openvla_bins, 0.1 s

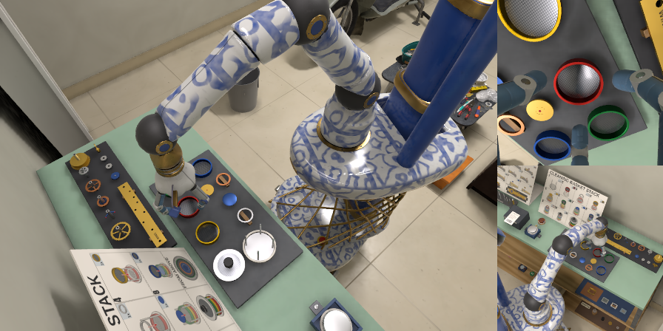R -158 85 766, 3 56 83, -93 -29 22, 69, tips 0 -43 146, 37 21 147, -37 21 147. Camera 737, -3 -56 -83

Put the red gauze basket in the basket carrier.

128 132 135 128 128 128 125 128 128 128 128 128 128 128 128 128
